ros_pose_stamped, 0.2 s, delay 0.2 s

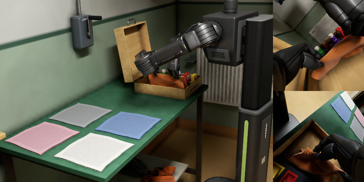R 408 -67 917, 7 -36 -93, -18 91 -37, 2, tips 12 28 106, 21 42 105, 7 43 106, -9 36 47, -18 35 43. L 544 -41 917, 6 -29 -95, -18 94 -30, 2, tips 14 -29 106, 21 -42 106, 6 -44 107, -8 -36 47, -18 -35 43. Base. Camera -709 1580 1532, 62 -71 -33, -76 -65 -4
right_pose: {position: {x: 0.4083, y: -0.0669, z: 0.9165}, orientation: {x: -0.096, y: 0.978, z: -0.186, w: 0.019}}
right_gripper: {position: 0.0016}
right_thumb: {thumb_x: 0.0117, thumb_y: 0.0282, thumb_z: 0.1055}
right_index: {index_x: 0.0208, index_y: 0.0416, index_z: 0.1053}
right_middle: {middle_x: 0.0072, middle_y: 0.0431, middle_z: 0.1064}
right_ring: {ring_x: -0.0089, ring_y: 0.0357, ring_z: 0.0467}
right_little: {little_x: -0.0184, little_y: 0.0350, little_z: 0.0427}
left_pose: {position: {x: 0.5440, y: -0.0408, z: 0.9171}, orientation: {x: -0.094, y: 0.984, z: -0.149, w: 0.016}}
left_gripper: {position: 0.0020}
left_thumb: {thumb_x: 0.0143, thumb_y: -0.0286, thumb_z: 0.1055}
left_index: {index_x: 0.0209, index_y: -0.0423, index_z: 0.1056}
left_middle: {middle_x: 0.0058, middle_y: -0.0441, middle_z: 0.1065}
left_ring: {ring_x: -0.0084, ring_y: -0.0360, ring_z: 0.0467}
left_little: {little_x: -0.0183, little_y: -0.0351, little_z: 0.0426}
base: {forward: 0.0000, left: 0.0000, turn_left: 0.000}

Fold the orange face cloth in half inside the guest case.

right_pose: {position: {x: 0.4031, y: -0.0427, z: 0.8909}, orientation: {x: -0.096, y: 0.981, z: -0.168, w: 0.018}}
right_gripper: {position: 0.0000}
right_thumb: {thumb_x: 0.0137, thumb_y: 0.0453, thumb_z: 0.0999}
right_index: {index_x: 0.0175, index_y: 0.0331, index_z: 0.1016}
right_middle: {middle_x: 0.0041, middle_y: 0.0344, middle_z: 0.1022}
right_ring: {ring_x: -0.0086, ring_y: 0.0356, ring_z: 0.0468}
right_little: {little_x: -0.0180, little_y: 0.0350, little_z: 0.0427}
left_pose: {position: {x: 0.5396, y: -0.0173, z: 0.8914}, orientation: {x: -0.095, y: 0.988, z: -0.124, w: 0.011}}
left_gripper: {position: 0.0000}
left_thumb: {thumb_x: 0.0137, thumb_y: -0.0460, thumb_z: 0.0997}
left_index: {index_x: 0.0180, index_y: -0.0334, index_z: 0.1022}
left_middle: {middle_x: 0.0048, middle_y: -0.0367, middle_z: 0.1025}
left_ring: {ring_x: -0.0087, ring_y: -0.0358, ring_z: 0.0468}
left_little: {little_x: -0.0179, little_y: -0.0351, little_z: 0.0425}
